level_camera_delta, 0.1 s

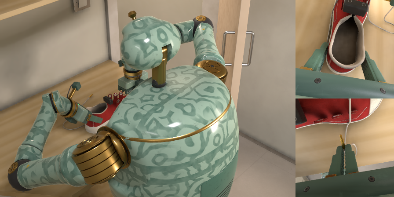R -65 945 1328, -1 100 -1, 71 1 71, 5. L -221 982 1296, 52 67 53, 71 1 -71, 63. Base. Camera 1041, -1 57 82, 100 1 0

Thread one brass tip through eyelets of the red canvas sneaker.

R490508511501501500496 L500500500500500500490 B500500500
